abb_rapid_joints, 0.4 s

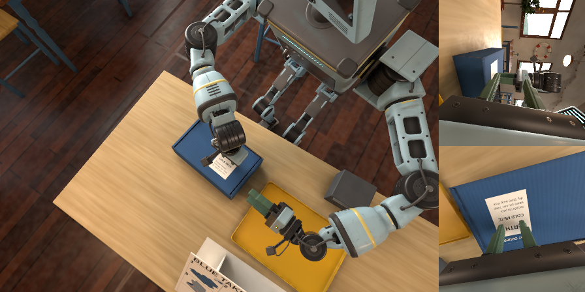R joints 126 -1 -94 66 97 -88 62, 550 57 97, 0 0 -100, 10 -100 0, 32. L joints 119 53 -105 76 5 61 155, 601 206 163, 9 -99 -10, -16 -12 98, 50. Torso joints 352. Base. Camera 734 229 946, -21 -25 -94, -72 69 -2
T_ROB_R: MoveAbsJ [126.0,-1.1,-93.8,66.3,96.6,-88.4,61.5], vmax, fine, tool0;
T_ROB_R: g_MoveTo 31.6;
T_ROB_L: MoveAbsJ [119.2,52.5,-105.1,75.6,5.0,61.5,155.2], vmax, fine, tool0;
T_ROB_L: g_MoveTo 50.0;
Set_torso [351.8];
Set_base [0.0,0.0,0.0];

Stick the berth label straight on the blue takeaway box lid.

T_ROB_R: MoveAbsJ [124.7,-2.1,-94.3,63.7,95.6,-87.6,59.9], vmax, fine, tool0;
T_ROB_L: MoveAbsJ [121.9,55.2,-106.6,77.1,3.6,62.8,160.5], vmax, fine, tool0;
